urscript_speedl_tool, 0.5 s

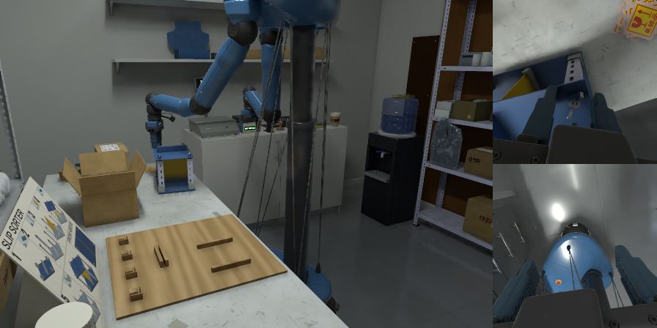R 18 385 2040, 0 100 0, 94 0 35, 94. L -451 393 1690, 0 100 0, 17 0 99, 43. Base. Camera 573, 0 28 96, 100 0 0

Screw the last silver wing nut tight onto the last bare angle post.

speedl(in_tool([0.000, 0.000, 0.000, 0.00, 0.00, 0.00]), a=5) # right
rq_move(0) # right
speedl(in_tool([0.000, 0.000, -0.001, 0.00, -0.01, -2.23]), a=5) # left
rq_move(139) # left
set_base([0.000, 0.000, 0.000])
